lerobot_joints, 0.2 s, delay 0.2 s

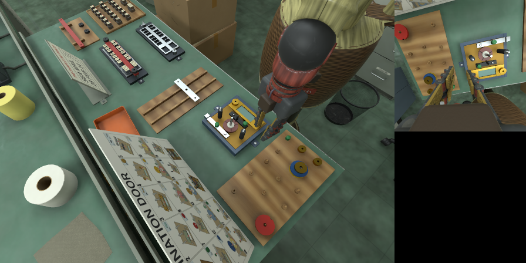R joints 21 8 36 104 1 32 24, 475 -170 128, 0 1 -100, -73 -69 -1, 33. Torso joints 310. Base. Camera 784 -268 635, -44 -15 -88, -24 97 -4
{"j1.pos": 21.4, "j2.pos": 8.1, "j3.pos": 35.8, "j4.pos": 103.8, "j5.pos": 1.0, "j6.pos": 32.1, "j7.pos": 24.3, "grip.pos": 25, "t1.pos": 309.9, "forward.pos": 0.0, "left.pos": 0.0, "turn_left.pos": 0.0}

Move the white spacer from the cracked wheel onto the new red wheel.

{"j1.pos": 31.8, "j2.pos": 9.8, "j3.pos": 36.2, "j4.pos": 102.7, "j5.pos": 0.1, "j6.pos": 31.5, "j7.pos": 20.4, "grip.pos": 25, "t1.pos": 309.9, "forward.pos": 0.1, "left.pos": -0.1, "turn_left.pos": 0.0}
